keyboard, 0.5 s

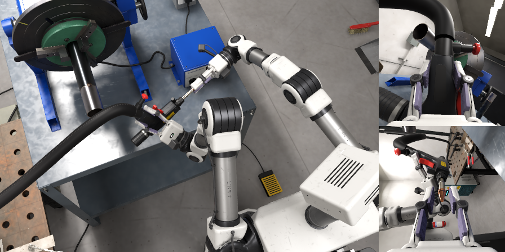R 39 1147 657, -72 15 -68, 3 98 20, 27. L -134 1098 519, -83 -40 39, 56 -51 65, 40. Camera 1386, 1 92 40, 100 -1 0

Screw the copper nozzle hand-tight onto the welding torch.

R> i40 q9 j38 L> x39
